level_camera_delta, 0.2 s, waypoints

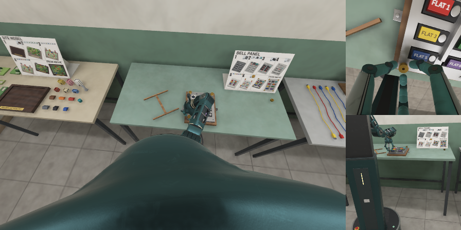R 116 790 413, 1 100 0, 93 -1 -38, 32, tips 0 -24 152, 21 12 153, -21 12 152. Base. Head -7 62. Camera 1706, 0 88 47, 100 0 0

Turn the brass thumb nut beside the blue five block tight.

R500499500500441500500t500500500i500500500m500500499 B500500500
